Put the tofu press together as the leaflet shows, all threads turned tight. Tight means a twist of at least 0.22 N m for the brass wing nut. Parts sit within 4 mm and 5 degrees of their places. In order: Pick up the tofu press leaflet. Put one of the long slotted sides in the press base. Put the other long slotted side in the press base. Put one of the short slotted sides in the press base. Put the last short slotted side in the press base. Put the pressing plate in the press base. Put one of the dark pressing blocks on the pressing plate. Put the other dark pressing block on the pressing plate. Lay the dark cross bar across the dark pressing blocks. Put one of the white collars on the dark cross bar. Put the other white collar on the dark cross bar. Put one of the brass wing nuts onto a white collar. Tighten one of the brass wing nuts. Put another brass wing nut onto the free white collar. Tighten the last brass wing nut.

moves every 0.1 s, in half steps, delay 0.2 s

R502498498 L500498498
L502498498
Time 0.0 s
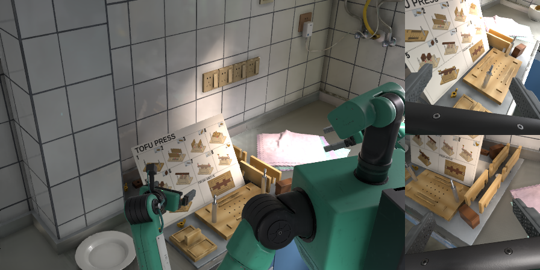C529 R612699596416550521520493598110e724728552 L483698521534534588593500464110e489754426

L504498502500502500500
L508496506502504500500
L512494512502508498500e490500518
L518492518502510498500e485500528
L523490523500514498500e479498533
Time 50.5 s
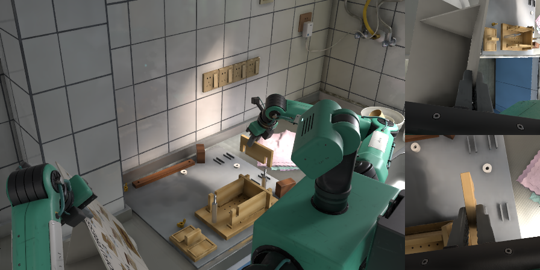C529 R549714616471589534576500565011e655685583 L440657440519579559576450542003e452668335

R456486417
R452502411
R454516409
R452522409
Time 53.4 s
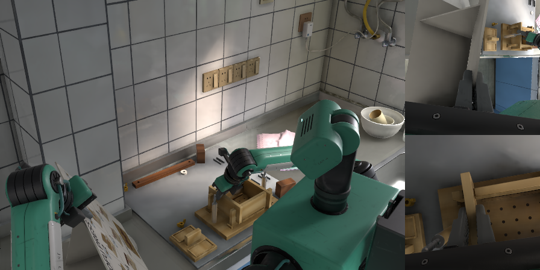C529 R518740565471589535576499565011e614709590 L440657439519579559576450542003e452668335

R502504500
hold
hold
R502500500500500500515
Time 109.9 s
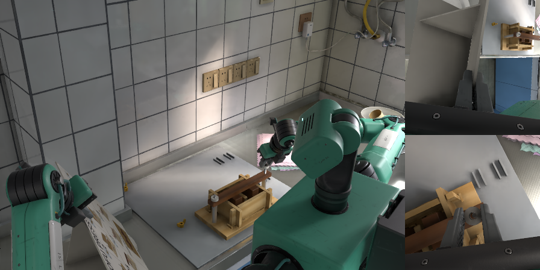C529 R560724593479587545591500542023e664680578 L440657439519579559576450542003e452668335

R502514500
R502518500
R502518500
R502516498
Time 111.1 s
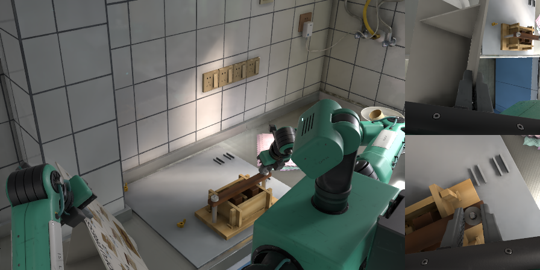C529 R561731593479587545591500542024e664680578 L440657439519579559576450542003e452668335

R502490494
R506476486
R502464482
R488462482500498500500
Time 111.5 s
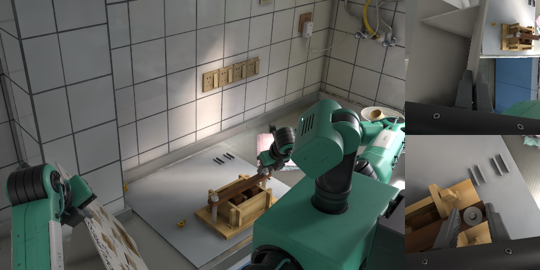C529 R561731592479587545591500542036e664680578 L440657440519579559576450542003e452668335

R460468489498496500500
R430478498500492500500
R406488504500486500500e397560545
R394496507500478500500e393554539
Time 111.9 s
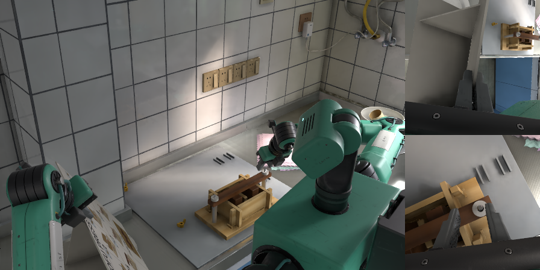C529 R557724589479587545590500544036e660683580 L440657439519579559576450542003e452668335

R390500511500472500500e401544531
R392502511500470502500e407536524
R392504511502468502503
R392508513502468502500
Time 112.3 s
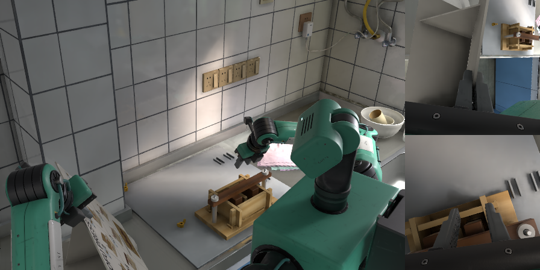C529 R539723591474587541584500554036e639694588 L440657440519579559576450542003e452668335

R392510515500468500503
R394512515500468500500
R394514515500468502503
R396520515500468502500
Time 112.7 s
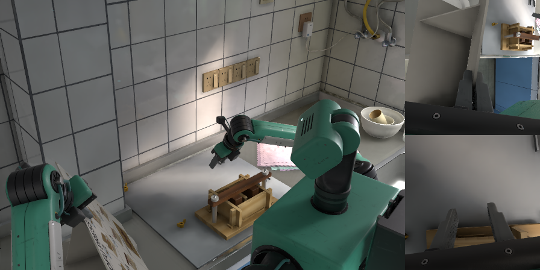C529 R513725594464587533568500573042e621700592 L440657439519579559576450542003e452668335

R396524513502468502503
R396526513502468502500
R396528511500470502503
R398528511500470502500
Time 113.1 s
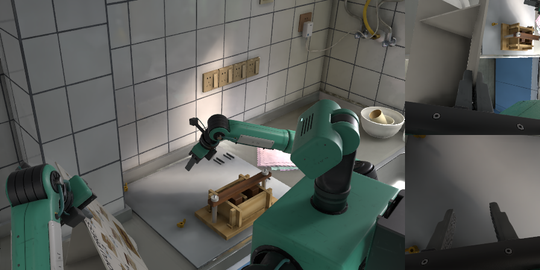C529 R490729597458587524549500587048e603704591 L440657439519579559576450542003e452668335

R398526511500468502503
R398526511500468502500
R398530509502470502500
R398530509502476502500
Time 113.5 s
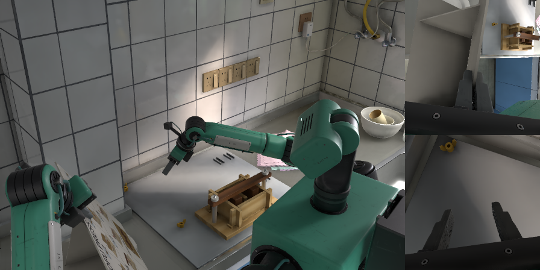C529 R468735599453587513528501596054e584706588 L440657439519579559576450542003e452668335

R402532511500484502500
R408534514500490502500
R426536512
R452534509
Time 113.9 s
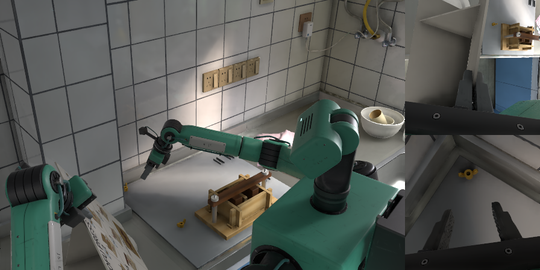C529 R445741601451587505511501599054e563704580 L440657439519579559576450542003e452668335

R478526507
hold
hold
R504498500
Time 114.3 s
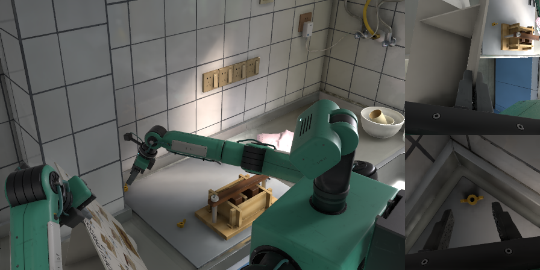C529 R433749602451587504509501600054e549703572 L440657439519579559576450542003e452668335

hold
R498506498
R492518498500498500500
R484532498
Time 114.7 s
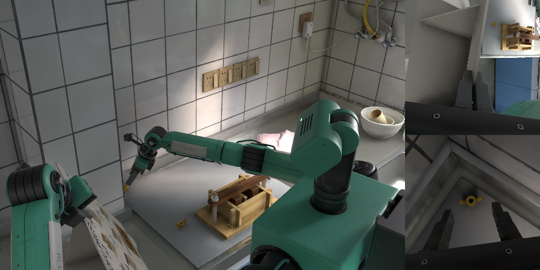C529 R433749603451587504509500600054e549703572 L440657439519579559576450542003e452668335

R478540499
R480536499
R486526500
R496512502
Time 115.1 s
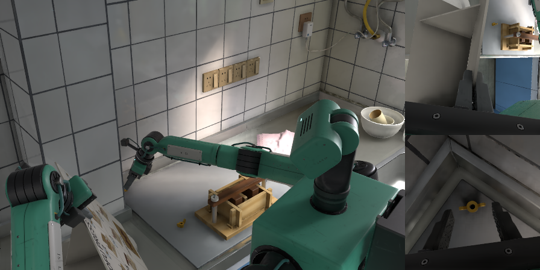C529 R430755602451587503508501600054e544703567 L440657439519579559576450542003e452668335

R502504500
hold
R504496498500498500460
R504496498500498500460
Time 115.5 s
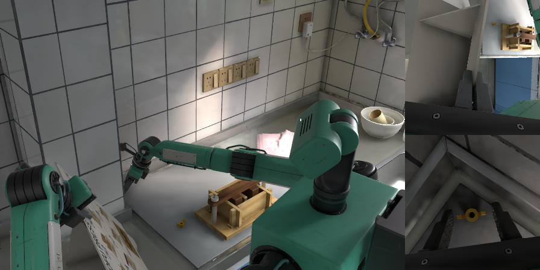C529 R427759603451587504508500600054e539703563 L440657439519579559576450542003e452668335

R504496498500500500460
R504498500
hold
hold
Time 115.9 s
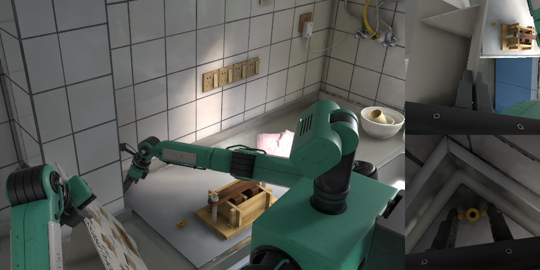C529 R427759603451587503507500600040e539703563 L440657439519579559576450542003e452668335

R504494498
R506480498
R512466500
R532452501
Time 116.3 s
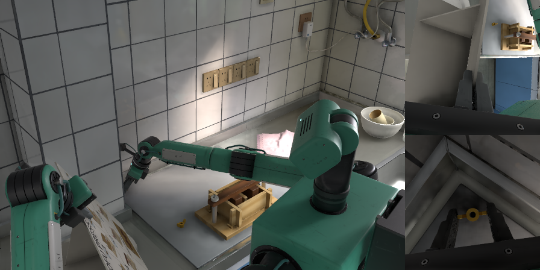C529 R427759603451587503508500600040e539702562 L440657439519579559576450542003e452668335

R556444497
R584442498
R598444499500502500500
R606450499
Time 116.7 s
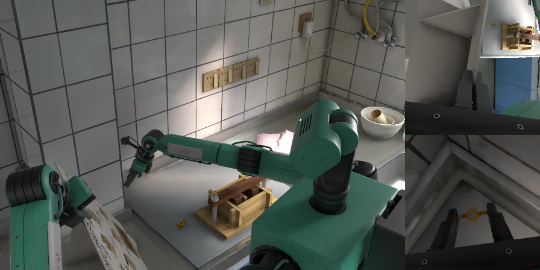C529 R432751603451587504508500600040e548703571 L440658439520579559576450542003e452668335

R606450497498502500500
R608454497
R610458495498502500500
R610460495
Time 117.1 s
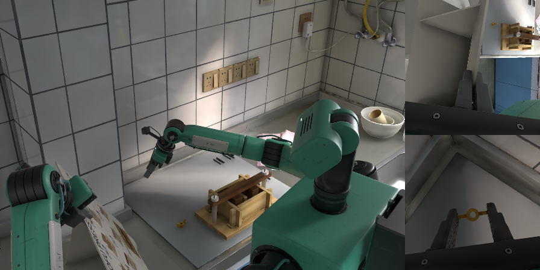C529 R453740602451587505509500600040e571704584 L440657439519579559576450542003e452668335

R612464493500502500500
R612474491
R614480489498502500500
R614486487498502500500
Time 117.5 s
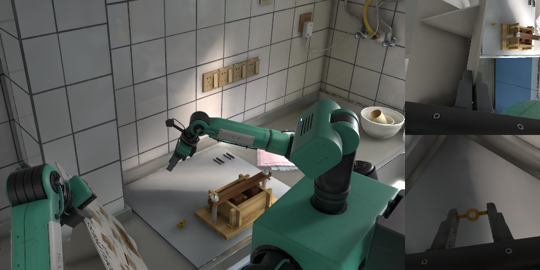C529 R475732601450587506511500599040e593703590 L440657439519579559576450542003e452668335

R614486485498502500500
R614486485
R616484487500502500500
R614482489500502500500
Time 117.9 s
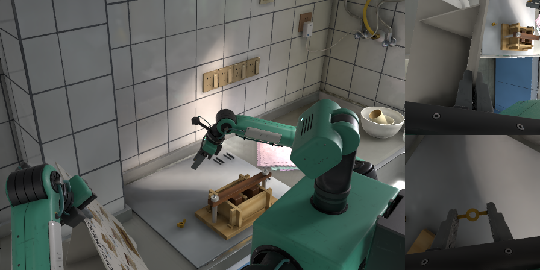C529 R498728598450587506513500599040e616701592 L440657439519579559576450542003e452668335

R614482489498502498500
R614480489498502500500
R614480489500502500500
R614482489
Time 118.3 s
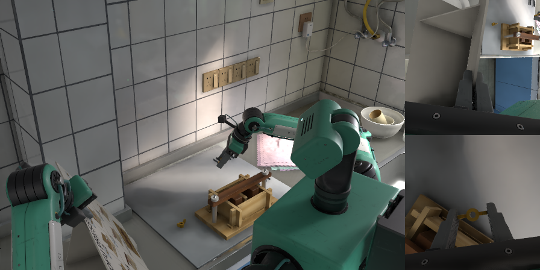C529 R522725596451587507514500599040e640694588 L440657439519579559576450542003e452668335

R612484487
R606488489
R594496488
R568508492
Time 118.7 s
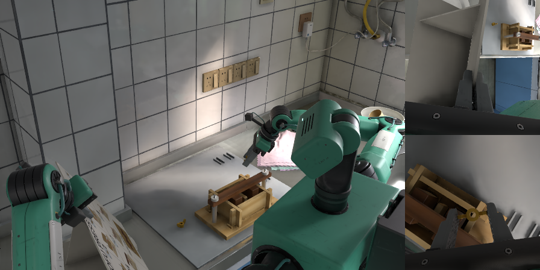C529 R545721593451587507515500599040e664679578 L440657440519579559576450542003e452668335

R540516495
R516514498
hold
hold
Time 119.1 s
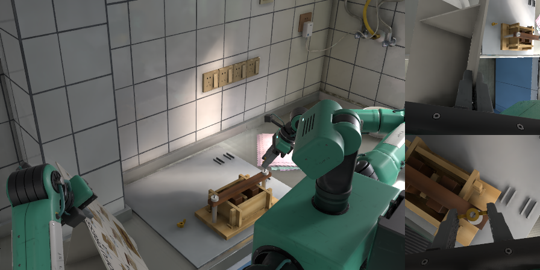C529 R560722592451587507515501599040e677666567 L440657439519579559576450542003e452668335

hold
R502502498
R502508498
R502512498
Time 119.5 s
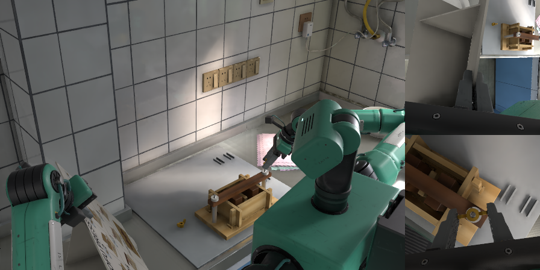C529 R560723592451587507515501599040e677666567 L440657440519579559576450542003e452668335

R502510498
R502508498
R502508498
R502506500
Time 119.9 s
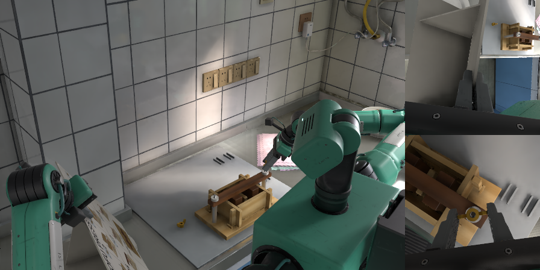C529 R560725592451587507515501599040e677666567 L440657440519579559576450542003e452668335

R502504500
hold
hold
hold
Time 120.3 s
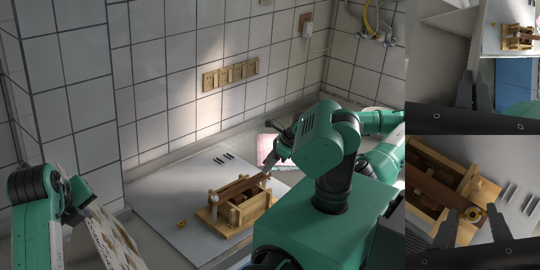C529 R560727592451587507515501599040e677666567 L440657440519579559576450542003e452668335

hold
R500498500500500500516
hold
R502500498
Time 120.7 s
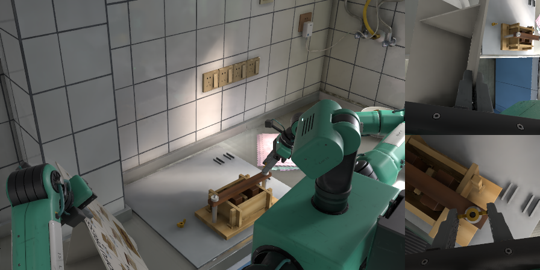C529 R560727592451587507515501599040e677666567 L440657439519579559576450542003e452668335

hold
R502498498
hold
hold
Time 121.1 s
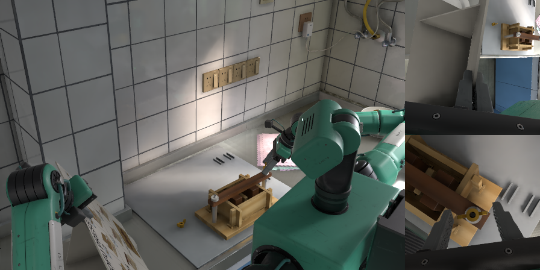C529 R560727592451587507515501599056e677666567 L440657439519579559576450542003e452668335

R508488498
R518472496
R522454495502494496500
R520444493502482492497
R512442494502472488500
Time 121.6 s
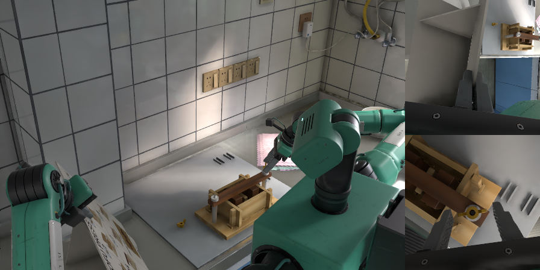C529 R561726592451587507515501599056e678665566 L440657440519579559576450542003e452668335

R506444498502466486495
R500452498502468486500
R500456498500474488500
R500468498500484492500
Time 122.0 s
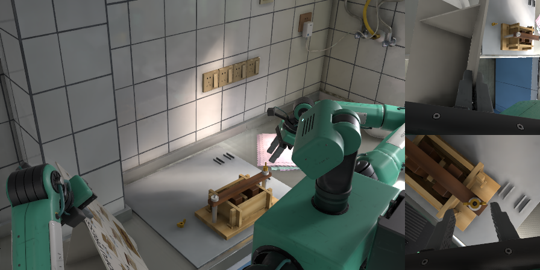C529 R564713591457590500498498600050e678666567 L440657439519579559576450542003e452668335

R502484498500492496500
hold
hold
hold
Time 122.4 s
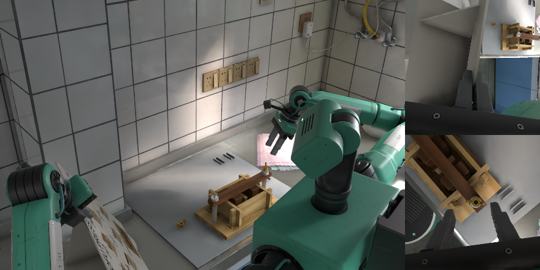C529 R564707591463593495484499599050e673670571 L440657440519579559576450542003e452668335

hold
hold
R500500500
hold
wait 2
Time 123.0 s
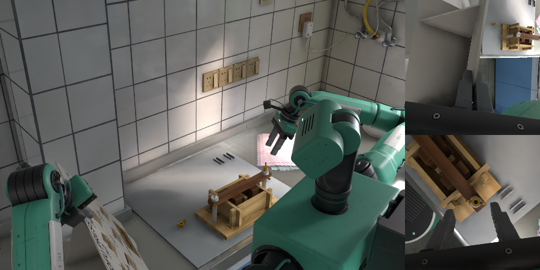C529 R564707591463593495484499599050e673670571 L440657439519579559576450542003e452668335

B500500499
B501497492
B501491480
B502485465
B502479453
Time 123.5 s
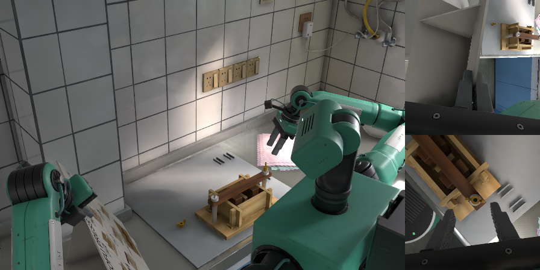C529 R566707591463593496486498599050e674671571 L440657442520578559577450540003e451668336

B503475442
B503471433
B503469426
B502467423
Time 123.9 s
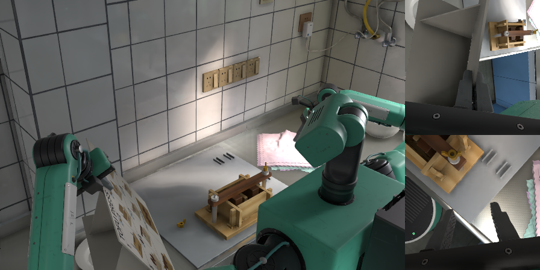C529 R594707600463593501500499600050e695671564 L448657470529579555582450529003e444668360

B503467422
B503468424
B503470429
B502473436
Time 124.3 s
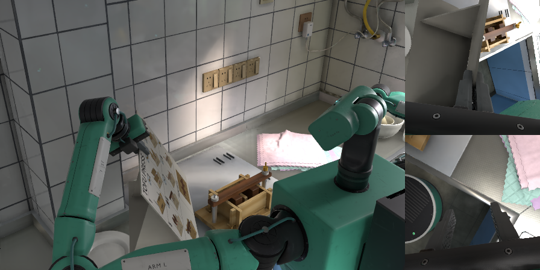C529 R639707604464593510522499597050e729670547 L467657510540579547586450510003e439668403

B502477446
B502482458
B502488471
B501494485
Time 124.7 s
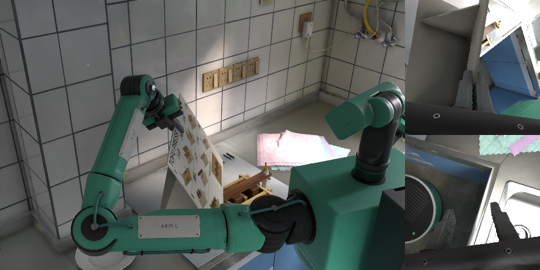C529 R674707600466593516539499592050e754670527 L489657537547579539587450495003e442668439

hold
hold
hold
hold
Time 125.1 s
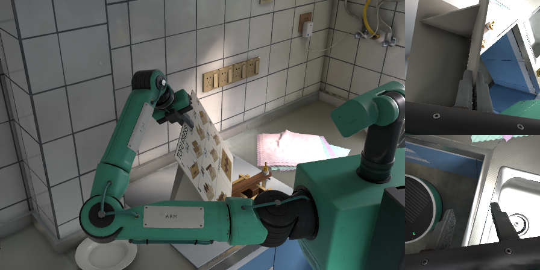C529 R681707598467593517542499591050e760670520 L494657543549579537586450491003e444668450

hold
L502498508
L501498520
L501498536500504498500
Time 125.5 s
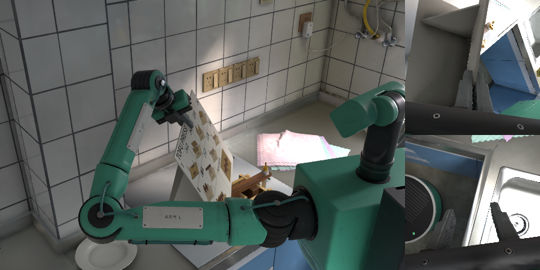C529 R681707598467593517542499591050e760671520 L493657543549579538586450491003e444668450

L505498552500510498500
L506498568500516500500
L506498580500524500500
L506500588500528500500
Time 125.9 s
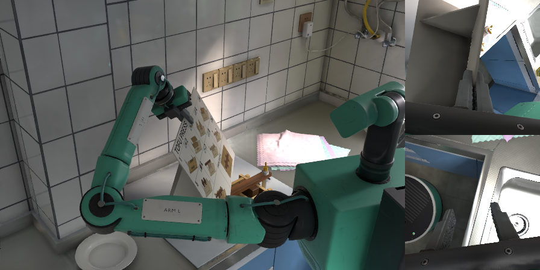C529 R681707598467593517542498591050e760671520 L494658552551578535586450487003e444667457

L506500592500530498500
L506500592500530498500e523478609
L504502590500530498500
L498504588500530500500
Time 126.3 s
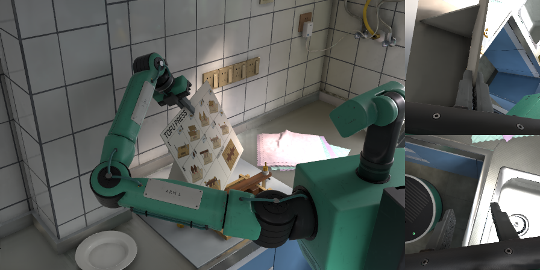C529 R681707598467593517542499591050e760670520 L495658571557579523581450470003e446663477

L490510588500530498500
L478516585500530498500
L470526579500530498500
L468544567500530500500
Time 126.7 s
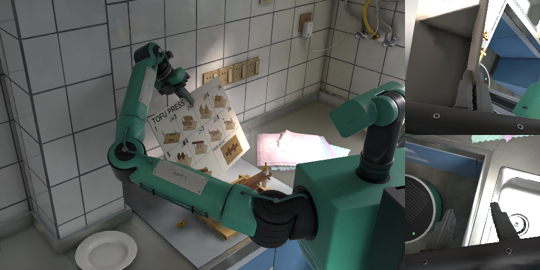C529 R681707598467593517542499591050e760670520 L493660590561579509572450452003e453660500

L471560553500528500500
L477578533500524500500
L484588516500518498500
L488588504
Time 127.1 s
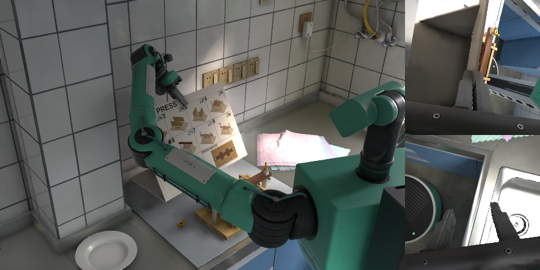C529 R681707598467593517542499591050e760670520 L487670604561579496560450438003e464660518

L490580500
L494564498
L498550498
L502536498
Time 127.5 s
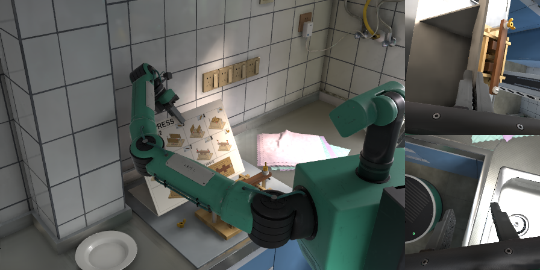C529 R681707598467593517542499591050e760670520 L485689606562578493556450434003e464668521

L500526496
L500512496
hold
hold
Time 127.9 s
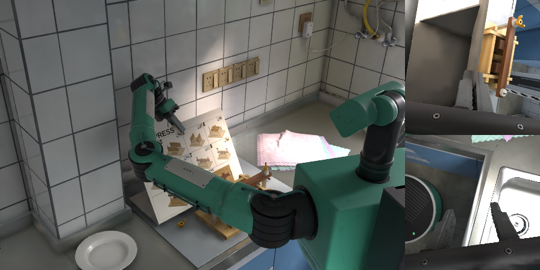C529 R681707598467593517542499591050e760670520 L485697606562578492556450434003e463673520

hold
R480498495 L500504494500502500500
R458500495500496500497 L502512492
R430500494502486498500 L502518492e498502496
R410500492502476494500 L500518494
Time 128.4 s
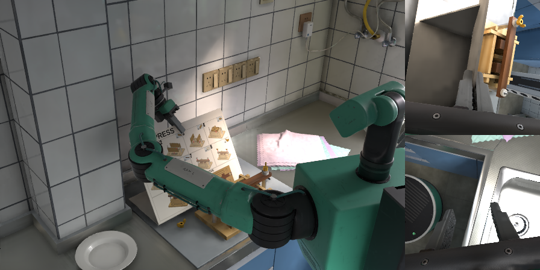C529 R680707598467593517543499590050e760671521 L485697606561579492556450434003e463673519

R408502492504468492500 L500514496
R416502492504464492500 L500512498500502502540
R424500492504462492500 L502504496500502502540
R426500490504462492497 L502500496500500500540
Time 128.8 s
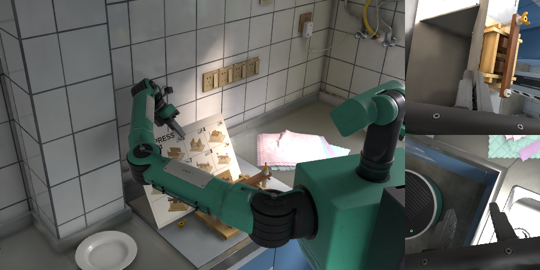C529 R663708597468594513528496596047e753683538 L485701605561579492556450434003e462674518

R426502492504462492500 L500498496500500500538
R426502492504462492500 L498496498
R426500492504462492500 L494482502500500500500
R426500492504462492500 L488462506
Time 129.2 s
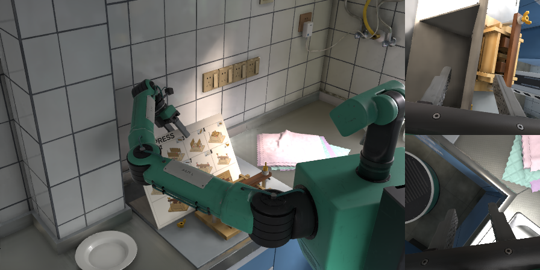C529 R648708596470595508501492600044e741692555 L486702605561579492556450434068e462674518

R426500492504462492500e424508566 L488436506
R426502494504462492497e430484560 L490418502
R428500494504462492500e435476554 L496418490500500502500
R428500492504462492500e435470550 L505432474502500504500
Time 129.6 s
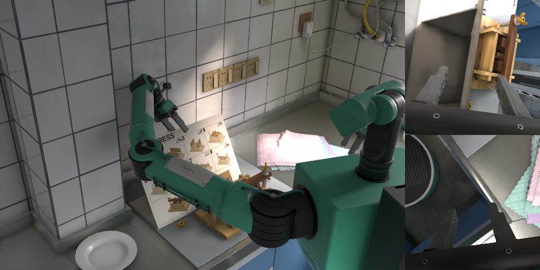C529 R632709595474597502473490596044e726696570 L483695607561579492556450434068e464671520

R428500492504464492500e431480546 L511462452502500508500
R426500492504464492500e427478544 L518488432502502512497
R426500492504462492500e429472540 L524506415502502516500
R428500494504462494497e427464536 L529514401503502520494
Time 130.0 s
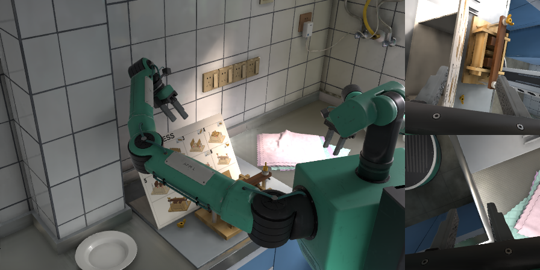C529 R617709594480598499447490584041e712691580 L484682602558581493557453433068e462665517

R430500494504462494500e423470532 L531518397503500522500
R430500494504462492500e417480530 L529526397503500522494
R428500494504462492500e419468526 L523536399501502520500e468508415
R428502496504462492500e423466520 L517550402501502520495
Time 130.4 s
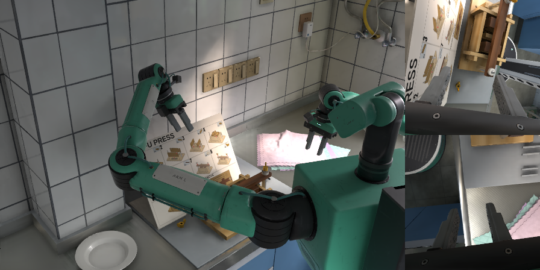C529 R601710593486599497426492566038e697684588 L489684583546588494563463432061e452667499

R430500496504462494500e420472516 L508564414501502522500e480514427
R430504494504462494500e418482514 L500580426501502522495
R426506496504462492500e414470510 L490594442501502522500
R420504498506464492500e410464506 L481594457503500522495
